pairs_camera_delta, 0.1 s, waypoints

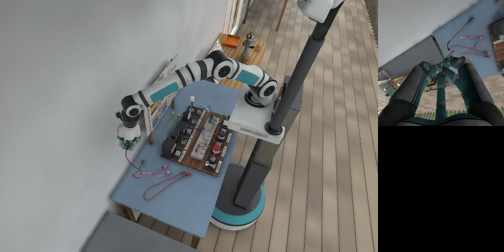R -294 92 1128, -23 69 68, 94 33 -1, 12, tips 0 -8 145, 20 -8 147, 9 13 145, -10 15 146, -14 -5 146. Base. Camera 2196, 4 -65 -76

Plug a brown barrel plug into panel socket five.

position x=-2 y=-62 z=-99 rotation rx=-3.9 ry=-6.3 rz=+5.2 grip=-12 thumb thumb_x=-1 thumb_y=+12 thumb_z=-8 index index_x=-22 index_y=+12 index_z=-14 middle middle_x=-1 middle_y=-18 middle_z=-8 ring ring_x=+9 ring_y=-22 ring_z=-14 little little_x=+20 little_y=+8 little_z=-14 | base forward=+0 left=+0 turn_left=+0.0
